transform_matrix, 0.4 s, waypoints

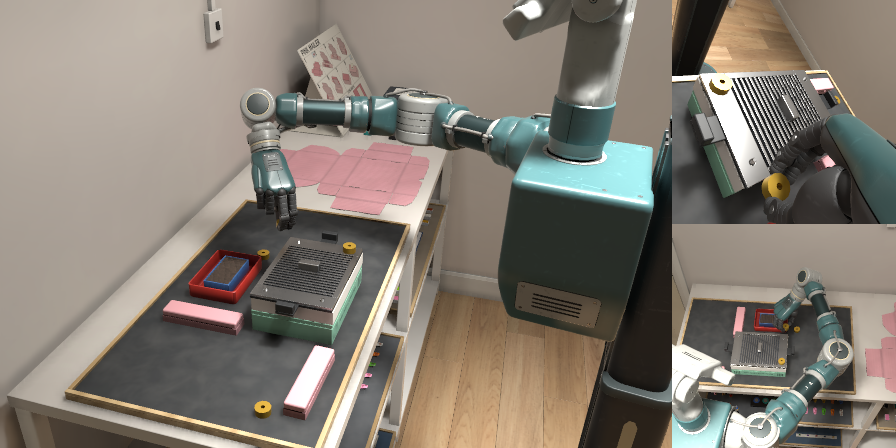R 570 -138 136, 0 0 -100, -70 72 0, 18, tips 15 31 124, 24 63 125, 6 63 125, -10 42 56, -22 42 51. Base. Camera 21 855 743, 35 -81 -48, -91 -41 2
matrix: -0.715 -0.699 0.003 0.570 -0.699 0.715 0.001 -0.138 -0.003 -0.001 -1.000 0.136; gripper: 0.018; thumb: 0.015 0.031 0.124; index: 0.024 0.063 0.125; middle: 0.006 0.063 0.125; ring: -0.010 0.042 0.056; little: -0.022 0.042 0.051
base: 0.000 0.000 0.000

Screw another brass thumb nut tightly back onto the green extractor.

matrix: -0.423 -0.906 0.001 0.541 -0.906 0.423 -0.005 -0.137 0.004 -0.003 -1.000 0.136; gripper: 0.003; thumb: 0.017 0.048 0.118; index: 0.022 0.054 0.122; middle: 0.006 0.055 0.123
